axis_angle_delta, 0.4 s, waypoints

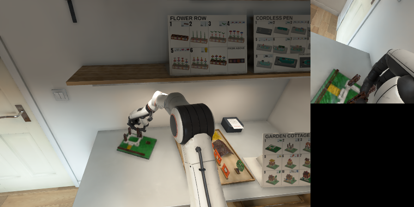R 735 201 159, 1 2 -100, 41 91 3, 3, tips 24 48 154, 26 80 156, 9 64 89, -14 60 80, -31 59 73. Base. Camera 32 150 823, 84 -7 -54, -9 -100 0

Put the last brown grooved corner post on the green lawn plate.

position: 0.9 1.7 0.1; rotation: 0.40 -0.67 -0.62 1.2; gripper: 0.0; thumb: 0.1 0.7 -0.2; index: 0.1 -0.7 -0.3; middle: 0.0 0.0 0.0; ring: 0.0 0.0 0.0; little: 0.1 0.0 0.0
base: 0.0 0.0 0.0
